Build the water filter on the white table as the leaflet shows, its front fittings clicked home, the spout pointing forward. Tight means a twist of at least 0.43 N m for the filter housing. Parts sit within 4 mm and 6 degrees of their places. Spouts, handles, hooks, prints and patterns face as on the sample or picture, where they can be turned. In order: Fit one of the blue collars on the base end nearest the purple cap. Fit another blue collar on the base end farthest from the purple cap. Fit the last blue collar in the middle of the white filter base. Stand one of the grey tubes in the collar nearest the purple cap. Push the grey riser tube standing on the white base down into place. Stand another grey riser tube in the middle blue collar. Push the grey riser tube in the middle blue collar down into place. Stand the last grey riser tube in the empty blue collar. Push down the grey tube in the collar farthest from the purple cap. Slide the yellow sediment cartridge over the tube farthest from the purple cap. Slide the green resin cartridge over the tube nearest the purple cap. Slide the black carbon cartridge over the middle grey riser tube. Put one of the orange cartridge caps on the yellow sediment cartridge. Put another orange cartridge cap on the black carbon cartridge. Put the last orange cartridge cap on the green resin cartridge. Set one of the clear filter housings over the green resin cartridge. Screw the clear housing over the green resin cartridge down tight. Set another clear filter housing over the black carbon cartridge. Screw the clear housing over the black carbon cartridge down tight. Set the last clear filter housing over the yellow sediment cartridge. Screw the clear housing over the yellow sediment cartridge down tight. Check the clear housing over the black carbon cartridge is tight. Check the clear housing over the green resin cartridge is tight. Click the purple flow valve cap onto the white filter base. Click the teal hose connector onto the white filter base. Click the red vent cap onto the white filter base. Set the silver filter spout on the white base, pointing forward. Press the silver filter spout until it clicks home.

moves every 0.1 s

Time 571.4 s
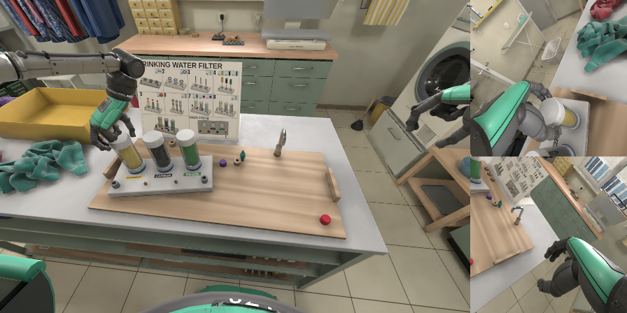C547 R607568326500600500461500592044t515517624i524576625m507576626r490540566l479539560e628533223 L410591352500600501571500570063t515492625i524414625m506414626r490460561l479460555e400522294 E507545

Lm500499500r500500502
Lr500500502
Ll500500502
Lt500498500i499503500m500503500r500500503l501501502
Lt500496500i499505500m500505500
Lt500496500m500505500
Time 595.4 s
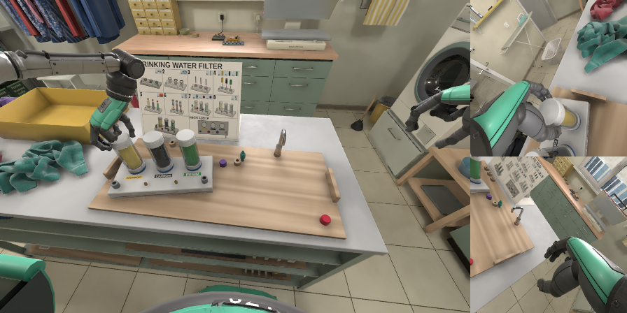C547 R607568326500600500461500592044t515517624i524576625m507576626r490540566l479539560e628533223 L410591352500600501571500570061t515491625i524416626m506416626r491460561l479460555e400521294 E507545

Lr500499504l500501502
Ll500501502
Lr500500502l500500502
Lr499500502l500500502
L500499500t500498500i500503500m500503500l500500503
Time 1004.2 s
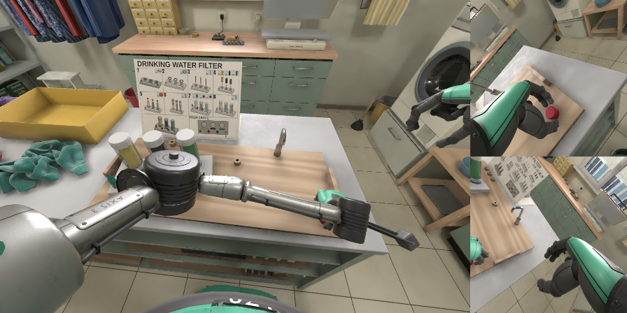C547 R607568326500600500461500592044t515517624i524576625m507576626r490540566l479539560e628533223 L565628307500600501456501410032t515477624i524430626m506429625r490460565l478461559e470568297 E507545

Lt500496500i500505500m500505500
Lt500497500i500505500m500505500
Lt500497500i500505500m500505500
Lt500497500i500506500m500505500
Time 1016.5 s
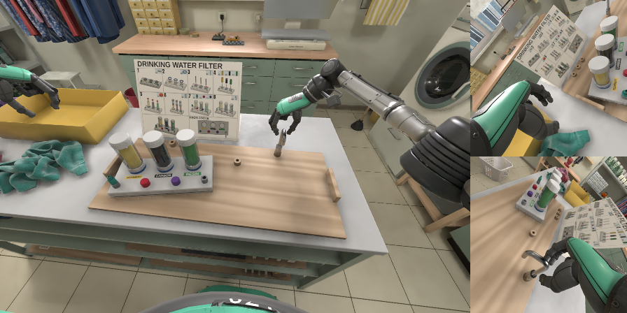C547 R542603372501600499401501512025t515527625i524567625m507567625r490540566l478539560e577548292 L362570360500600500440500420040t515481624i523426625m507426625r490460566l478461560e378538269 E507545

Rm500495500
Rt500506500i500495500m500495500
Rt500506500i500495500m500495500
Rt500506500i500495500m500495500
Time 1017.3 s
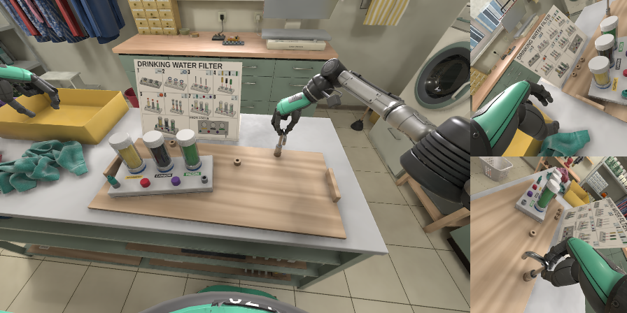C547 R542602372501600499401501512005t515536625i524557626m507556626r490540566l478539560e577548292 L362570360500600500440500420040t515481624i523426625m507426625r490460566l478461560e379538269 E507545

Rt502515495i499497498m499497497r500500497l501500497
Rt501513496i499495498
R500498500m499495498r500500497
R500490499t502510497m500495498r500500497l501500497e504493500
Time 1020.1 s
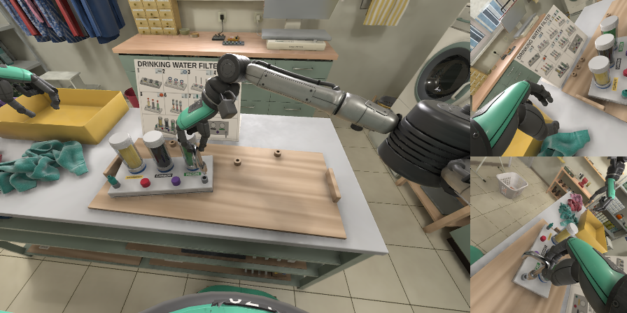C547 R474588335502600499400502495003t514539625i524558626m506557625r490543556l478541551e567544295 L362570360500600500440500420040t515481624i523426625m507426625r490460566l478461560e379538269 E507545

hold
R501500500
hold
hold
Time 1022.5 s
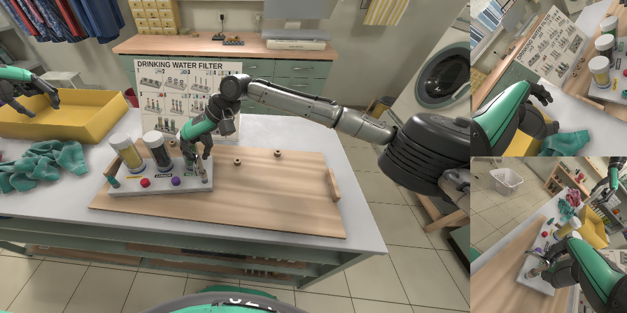C547 R475595336502600499400502501014t514533625i524563625m506563625r490542556l478541551e569548294 L362570360500600500440500420040t515481624i523426625m507426625r490460566l478461560e379538269 E507545

Rt501492500r500498506l501499505
Ri500502500m500503500r500499504l500499503
Rm500499500r500497504l500500502
Rr500498503l500500503
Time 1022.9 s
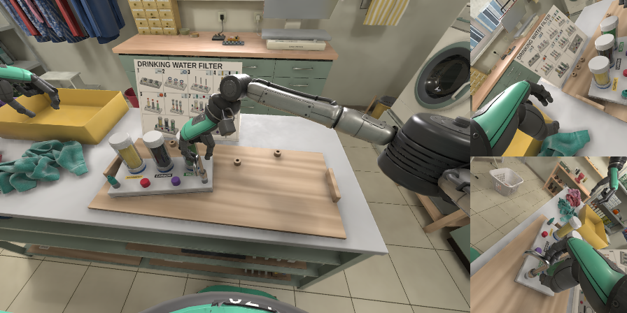C547 R475595336502600499400502501025t515527625i524567625m506567625r490540562l478540555e569548294 L362570360500600500440500420040t515481624i523426625m507426625r490460566l478461560e379538269 E507545

R500499499i499499500m500499500r500499503
R500493499r500500502
R501486500r500500502l501500502e502491501
R501482499r500501502e501488502
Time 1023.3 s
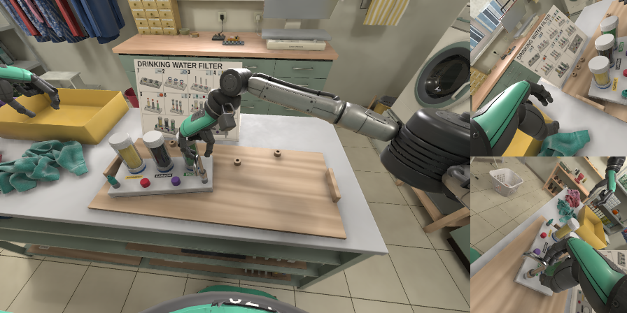C547 R475591335502600500400502501024t515527625i523566625m506566625r490539565l478539559e569546294 L362570360500600500440500420040t515481624i523426625m507426625r490460566l478461560e379538269 E507545

R500481496
R499483491500498500500
R500484487500496500500
R500486485500495499500
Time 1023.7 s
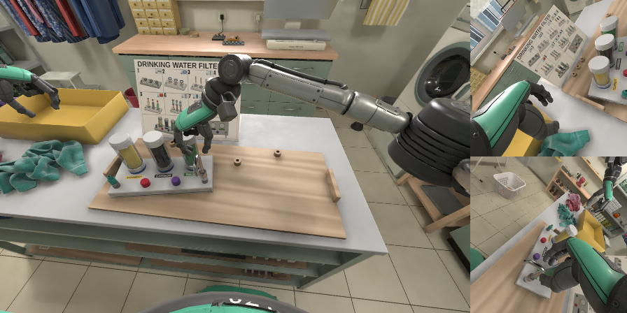C547 R475584331502600500400502497024t515527625i523566625m506566625r490540566l479540559e571543294 L362570360500600500440500420040t515481624i523426625m507426625r490460566l478461560e379538269 E507545

R500488486500496499500
R500493492500497500500
R500497498
hold
hold
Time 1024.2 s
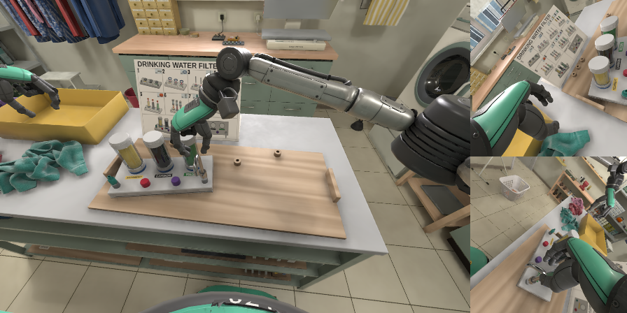C547 R475582329502600500400502494024t515527625i523566625m506566625r490540566l479540559e571542294 L362570360500600500440500420040t515481624i523426625m507426625r490460566l478461560e379538269 E507545

R499503500500501500500t500506500i500495500m500495500
R497507499500502500500
R497509499500502500500i500495500m500495500
R497508500500502500500
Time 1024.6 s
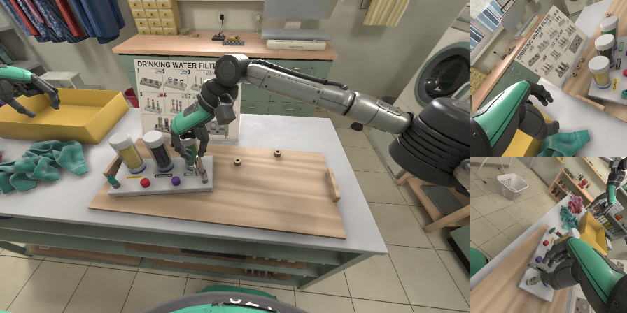C547 R474585328502600500400502496013t515533625i523561625m506561625r490540566l479540559e571543294 L362570360500600500440500420040t515481624i523426625m507426625r490460566l478461560e379538269 E507545

Rt500505498i500498499m500498499r500500499
Rt500502500i500498500m500498500r500500501
R500500500t500503499m500498499r499500500
Rt500505499i500497500m500497499r500501498l500500498
Rt500503500i500497500m500496500r500501500l500499500
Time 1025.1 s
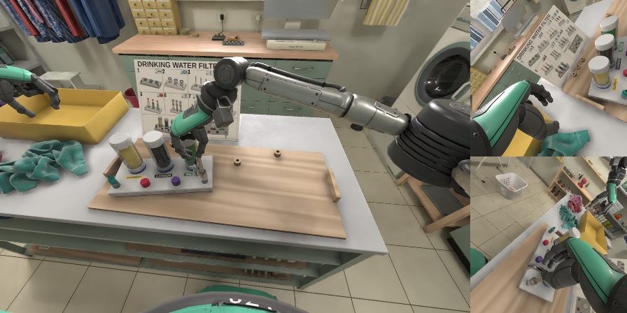C547 R473585329502600500400502497007t515537624i523559625m506558624r490540566l479540559e570543294 L362570360500600500440500420040t515481624i523426625m507426625r490460566l478461560e379538269 E507545

Ri500495500r500500501
Rt500501501m500497501
Rt500502500i500495500m500496500l500500501
Rt500503500i500495500m500495500
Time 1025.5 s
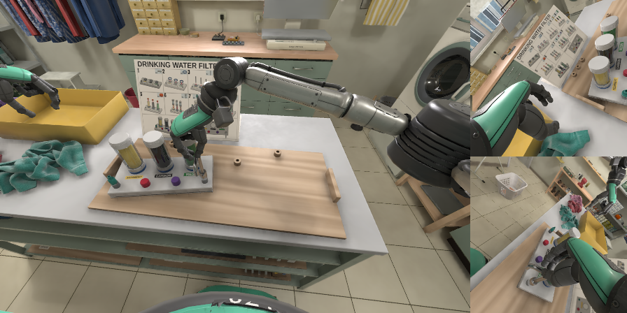C547 R473585329502600500400502497000t515539624i523554625m506554625r490540566l479539559e571543294 L362570360500600500440500420040t515481624i523426625m507426625r490460566l478461560e379538269 E507545

R500501500t500504500
R500503500t500501500i500499500m500499500
R500505500t500506498i499496498m500497498r500500498l501500499
R501506500t501510497i499494498m500495498r500500497l501500497
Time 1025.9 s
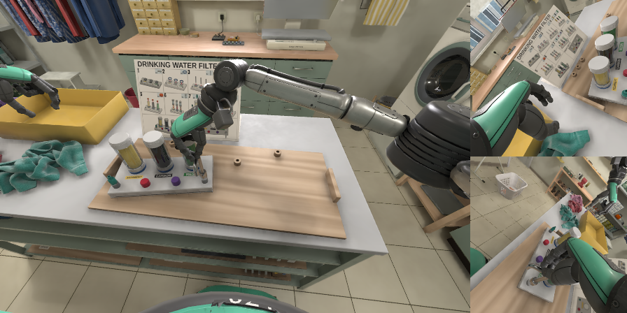C547 R473587329502600500400502497000t515541624i524551626m506551625r490540566l479539560e570544294 L362570360500600500440500420040t515481624i523426625m507426625r490460566l478461560e379538269 E507545

R501504499t501512496i499494498m499494498
Rt501507498i499496499m499497499r500500497l501500497
R500502500r500500497l501500497
Rt501506498
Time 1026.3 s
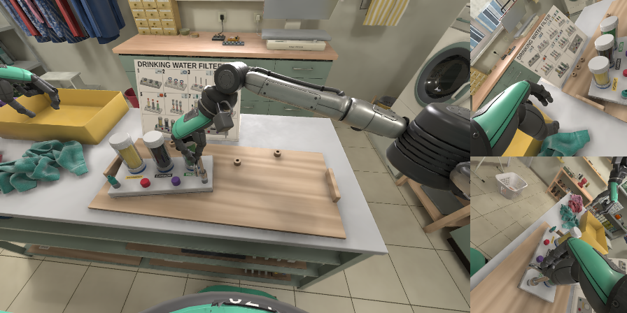C547 R473587329502600500400502497000t515542624i524550626m506550625r490540562l479539556e571544294 L362570360500600500440500420040t515481624i523426625m507426625r490460566l478461560e378538269 E507545

Rr500501498l500501499
R501504501
R502507502r500501500
R502509503l500500501
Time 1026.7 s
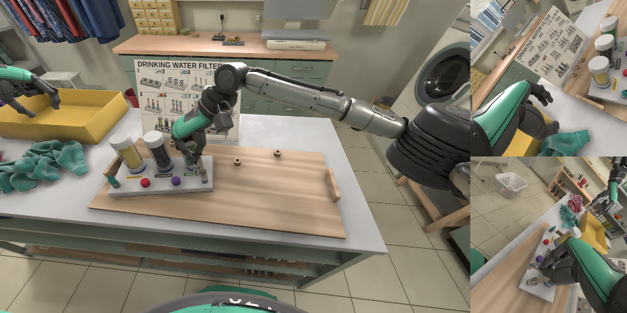C547 R473588329501600500400501497000t514542624i524550625m506551625r490541561l479540555e570545294 L362570360500600500440500420040t515481624i523426625m507426625r490460566l478461560e378538269 E507545

R502512502499500500500r500500501
R502516502
R503519503r500500501
R502521503
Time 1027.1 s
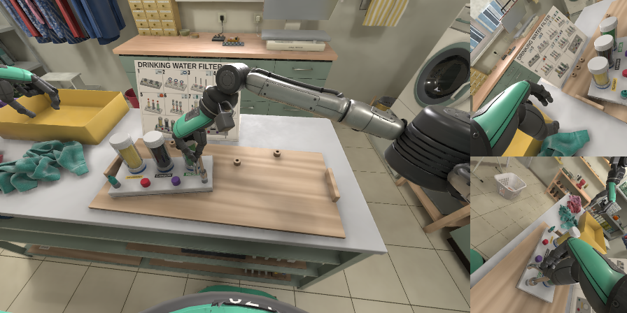C547 R473588330500600501400500497000t514542624i524549625m506551625r490541562l479540556e570545295 L362570360500600500440500420040t515481624i523426625m507426625r490460566l478461560e378538270 E507545

hold
hold
R501506502e500497501
R502492500498501498500l500500501 Le499496499
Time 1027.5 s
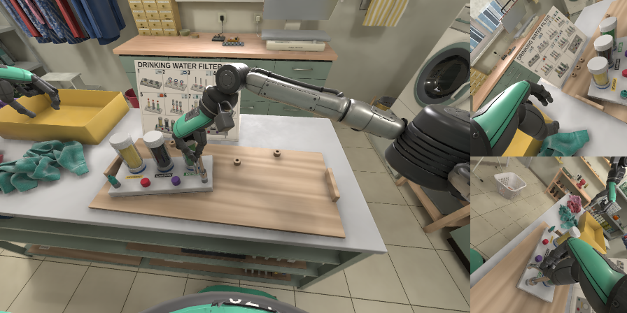C547 R473587330501600501400501497000t514542624i524549625m506552625r490541562l479540556e570544295 L362570360500600500440500420040t515481624i523426625m507426625r490460566l478461560e378538270 E507545

R513478500498506499500t502496500i501506501m501505501r500500501
R527469499500510501500t501480502i503524503m501516501r500500502l500500502
R541473498500513501500t500469501i502530501m501529501
R548479499500514500500t500471500i499526499m500522500r500500502l500500502
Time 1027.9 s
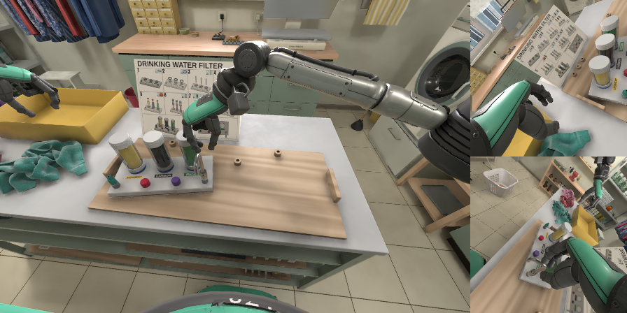C547 R484577329501600500401501510026t515526626i526569628m507566626r490541564l478540557e581539291 L362570360500600500440500420040t515481624i523426625m507426625r490460566l478461560e378537269 E507545

R551484501500514500500t500483499i498516497m500519499r500500502
R551489502499514500500e543493475
R551491502499514500500l501500501e540493473
R551492501500514500500e535495472
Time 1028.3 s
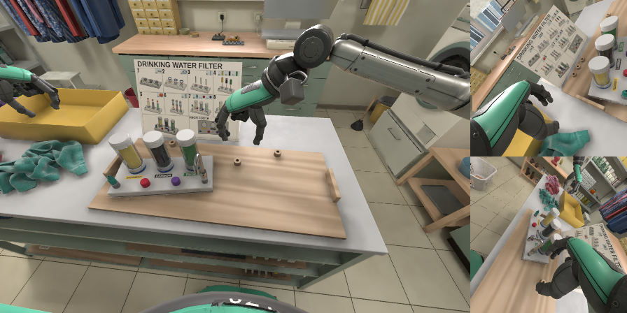C547 R506572330500600499405501532060t515510625i524584625m507584625r490541566l478540559e600536281 L362570360501600500440500420040t515481624i523426625m507426625r490460566l478461560e378537268 E507545

R552492500500514500500e535497468
R553493500500513500500e531496467
R552495501499513499500r500499500
R552494501500514499500
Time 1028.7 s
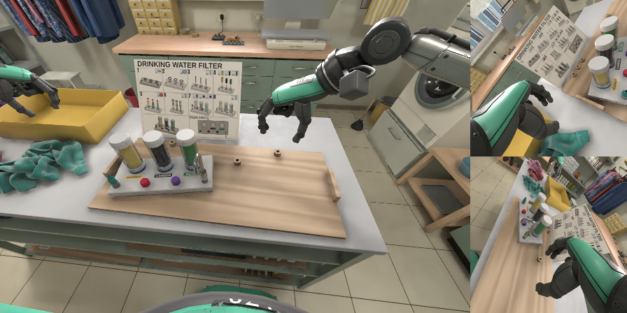C547 R529569330500600500414500550060t515509625i524585625m507585625r490541566l479540559e613535267 L362570360500600500440500420040t515481624i523426625m507426625r490460566l478461560e378537269 E507545

R552495501500514500500
R552496501500514500500
R552496501500514500500
R552496501499514500500
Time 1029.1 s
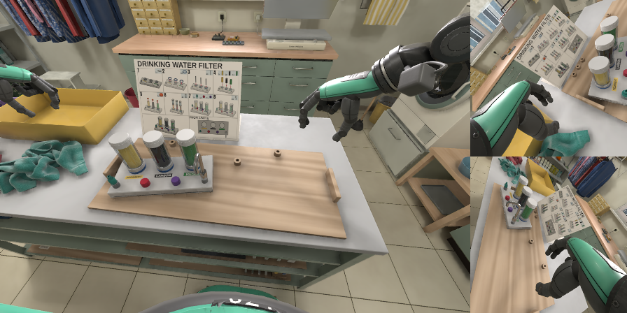C547 R552567330500600500427500568060t515509625i524585625m507585625r490540566l479540559e622535251 L362570360500600500440500420040t515481624i523426625m507426625r490460566l478461560e378537269 E507545

R552497501499514500500
R552498501500514499500
R553499501500514499500
R552500501500514500500
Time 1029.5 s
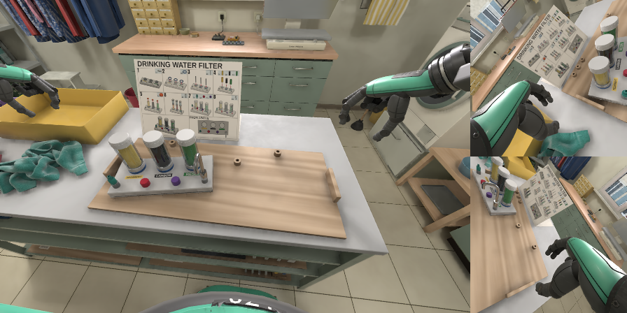C547 R574566331500600500443500582060t515509625i524585625m507585625r490540566l479540559e626534238 L362570360500600500440500420040t515481624i523426625m507426625r490460566l478461560e378537269 E507545

R548502501500513500500
R543505501500512500500
R532509501500510500500
R520511501500507499500
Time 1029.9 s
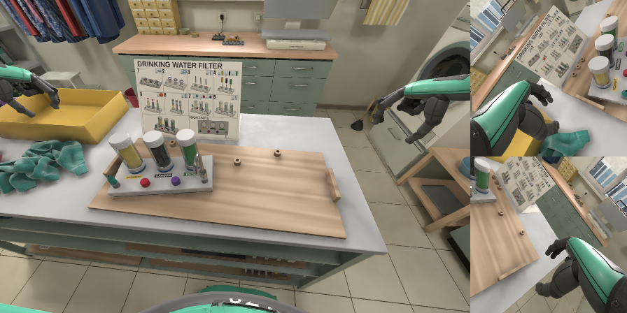C547 R593568331499600500458500591060t515509625i524585625m507585625r490540566l479540559e627534230 L362570360500600500440500420040t515481624i523426625m507426625r490460566l478461560e378537269 E507545

R509507501
hold
hold
hold
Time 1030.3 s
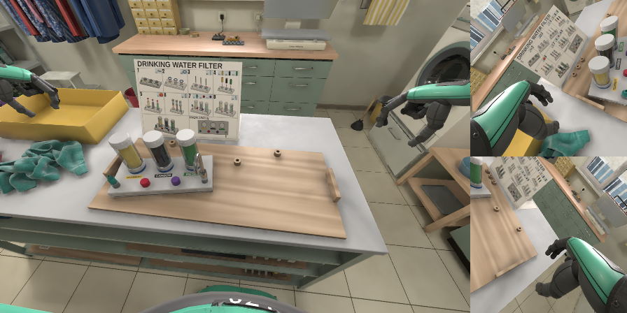C547 R595570331500600500461500592060t515509625i524585625m507585625r490540566l479540559e627534230 L362570360500600500440500420040t515481624i523426625m507426625r490460566l478461560e378537268 E507545

hold
hold
hold
hold
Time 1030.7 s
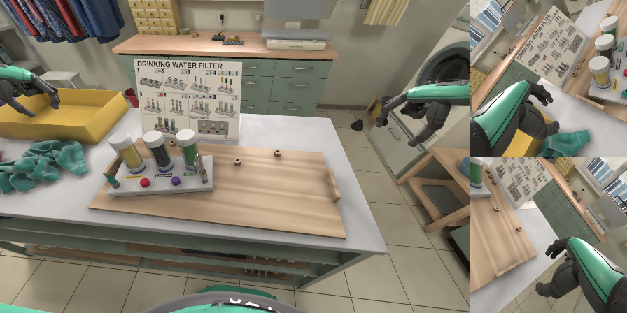C547 R595570331500600500461500592060t515509625i524585625m507585625r490540566l479540559e627534230 L362570360500600500440500420040t515481624i523426625m507426625r490460566l478461560e378537269 E507545

hold
hold
hold
hold
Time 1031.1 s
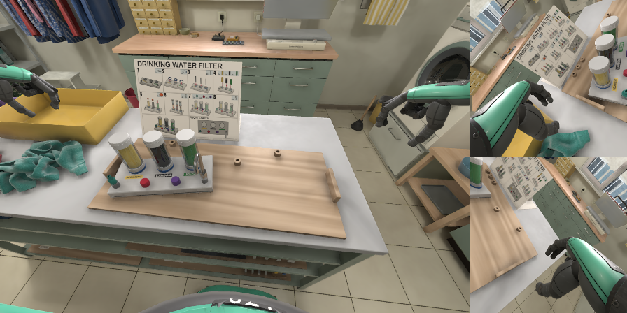C547 R595570331500600500461500592060t515509625i524585625m507585625r490540566l479540559e627534230 L362570360500600500440500420040t515481624i523426625m507426625r490460566l478461560e378537269 E507545

done
